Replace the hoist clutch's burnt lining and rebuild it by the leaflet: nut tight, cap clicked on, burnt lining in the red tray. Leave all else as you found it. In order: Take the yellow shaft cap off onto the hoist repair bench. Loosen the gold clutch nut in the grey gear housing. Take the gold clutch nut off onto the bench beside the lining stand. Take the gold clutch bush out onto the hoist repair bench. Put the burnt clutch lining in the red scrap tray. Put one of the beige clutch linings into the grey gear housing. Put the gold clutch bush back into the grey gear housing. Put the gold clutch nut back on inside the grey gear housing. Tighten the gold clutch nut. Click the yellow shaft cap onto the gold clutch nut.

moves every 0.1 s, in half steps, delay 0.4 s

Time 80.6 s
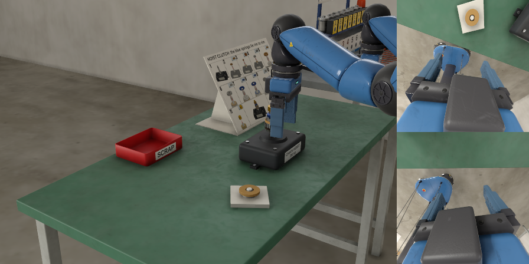C522 R624611596500600500545500590094e650575524 L549606520500600500545500590094e586560451

hold
B501500498
B505499492
L500500500 B510497483
B516495475
B520494468
B524492461
B527491456
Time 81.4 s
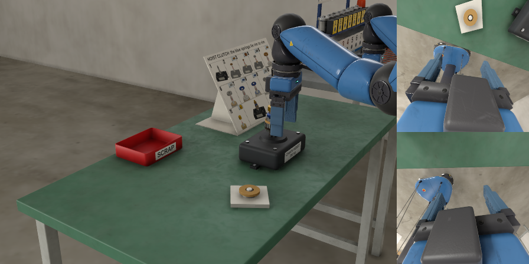C522 R627610598500600500547500588094e651575526 L550605524500600500547500588094e584560454

B530490451
B531490447
B533489445
B533489444
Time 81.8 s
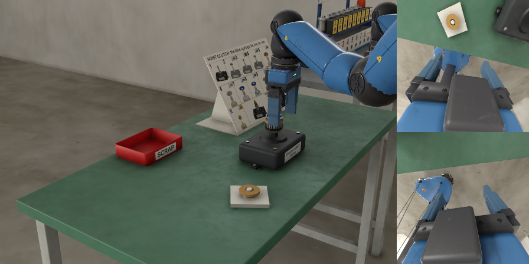C522 R637611608500600500557500582094e653575534 L552606544500600500557500582094e579560470

B533489445
B532489447
B531489449
B528491453
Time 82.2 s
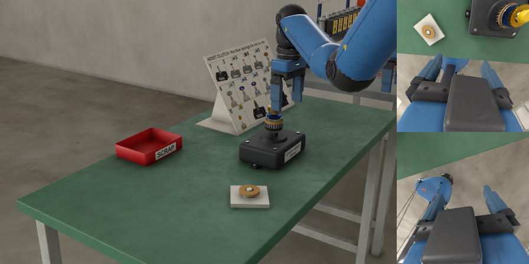C522 R656610620500600500570500571094e659575544 L561606571500600500570500571094e574560493

B525492458
B521493464
B517495472
B513497480
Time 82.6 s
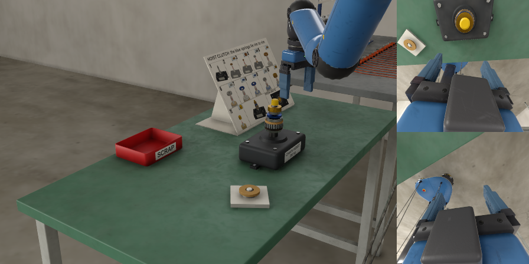C522 R674611628500600500580500559094e665575552 L573606595500600500580500559094e574560516

R499496496 B508498488
hold
hold
hold
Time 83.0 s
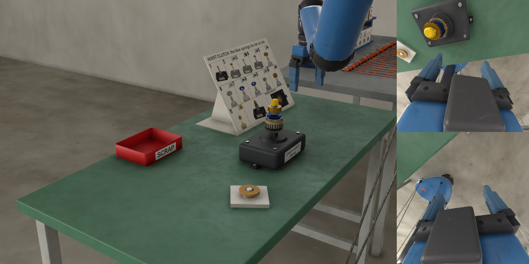C522 R686611632500600500586500552094e669575557 L582606608500600500586500552094e575560529

hold
hold
hold
R475504498 L501516485
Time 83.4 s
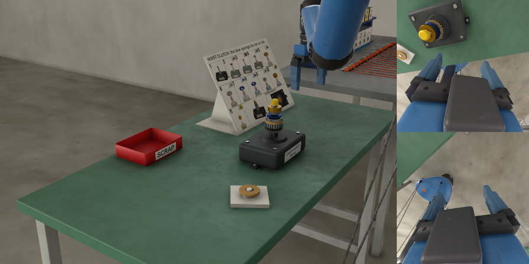C522 R687610631500600500586500551094e670575557 L582606608500600500586500551094e576560530

R450506492 L501532465
R427508486 L501548446
R406508483 L503558434
R398508483 L503564427
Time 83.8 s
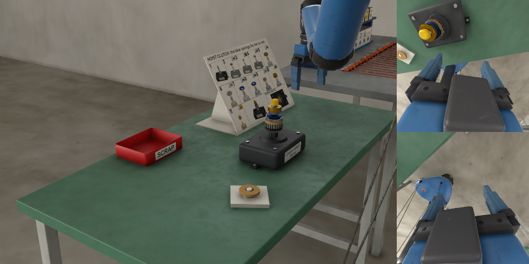C522 R684611631500600500586500551094e669575556 L582607607500600500586500551094e576561528

R398508483 L503566427
R398506483 L505568428
R398502483 L507568430
R398498483 L505566430
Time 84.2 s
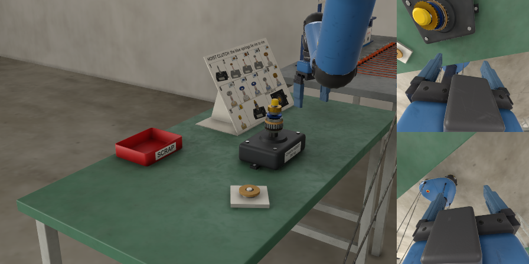C522 R665613628501600500586499551094e664577552 L583620593500600500586500551094e575570514

R399496481 L505566428
R399494481 L505564430
R399492481 L503560435
R398490478 L502546450
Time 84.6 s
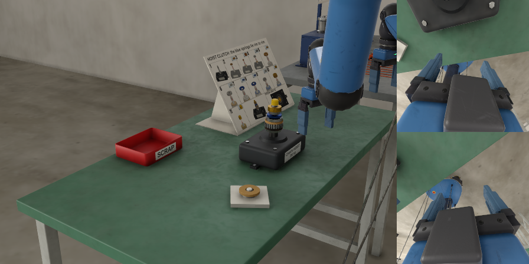C522 R642614624501600500586499551094e659577549 L584635577500600500586500551094e574576498

R398490478 L503532467500508500500
R400488479 L501516484500546500500
R401486479 L500504494498586499500
R400484479 L500498500500604500500
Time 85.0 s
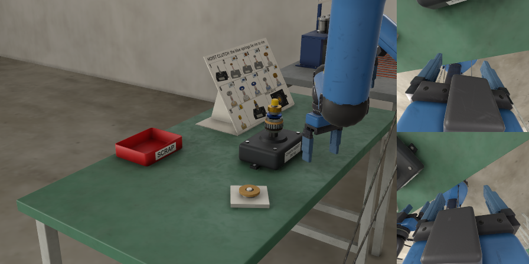C522 R619612619501600500586499551094e652576551 L585648563500600500586500551094e573579485

R400484477 L499500502500608500500
R401484475 L500500500500608500500
R400486473 L500498500500608500500
R401488473 L500498500500608500500
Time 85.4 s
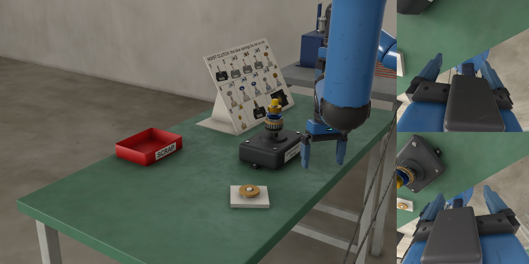C522 R597609615501600500586499551094e643574554 L585650561500600500600500498094e572579483

R403490474 L500500500500608500500
R409498476 L500500500500608500500
R421506478 L500500500500608500500
R446518484 L500500500500608500500
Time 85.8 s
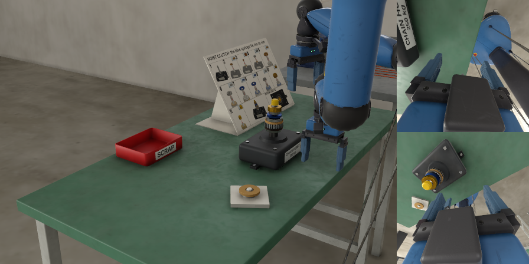C522 R574606609501600500586499551094e631569557 L585650561500600500565500424094e573579483

R472524490 L500498500500600500500
R491516497 L502498501500560500500
L502500501500520500500
hold
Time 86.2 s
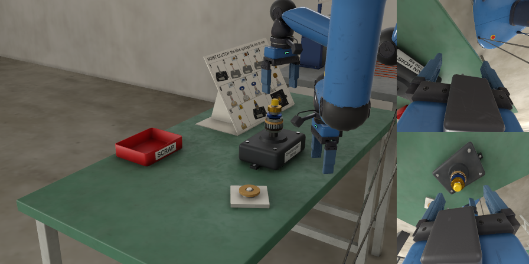C522 R557608604501600500586499551094e621564558 L585650561500600500487500401094e573579483

hold
R501510498500500500476 L500498500500530500500
R501520496500498500460 L500498500500562500500
R503524497500498500460 L500500500500570500500
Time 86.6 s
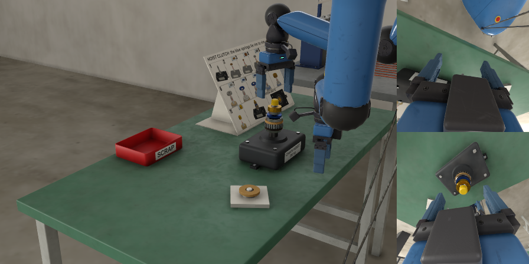C522 R556610603500600500586500551094e621563558 L585650562500600500461500408094e573579484

R503522497500500500460 L501500498500570500500
R503520499500500500460 L501500498500572500500
R500518500 L500500500500568500500
R500510500 L500500500500542500500
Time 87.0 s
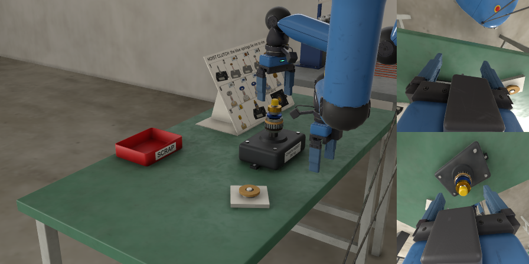C522 R556614603500600500586500552079e621564558 L585650562500600500425500434094e573579484

hold
hold
R500500500500500500460
R500500500500500500460
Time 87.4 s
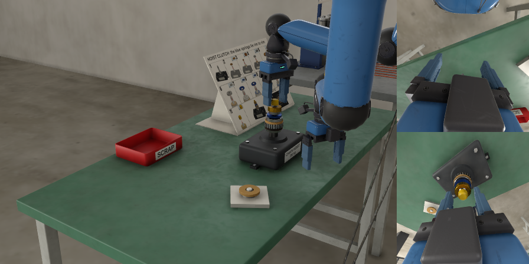C522 R557618603500600500585500552046e622564557 L585650561500600500406500467094e573579484

R500498500500500500468
hold
hold
hold
